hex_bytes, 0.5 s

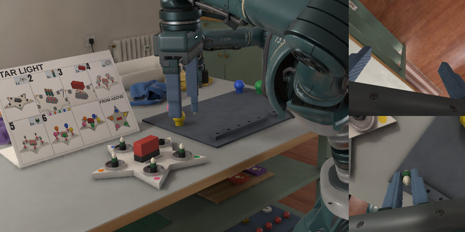R 40 447 1405, 0 100 0, 1 0 100, 15. L 5 233 777, 0 100 0, -26 0 -97, 110. Base. Camera 562, -2 32 95, 100 5 0

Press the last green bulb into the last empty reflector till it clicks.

C6E53D8DB800800800FFF800800800800800800000800800800
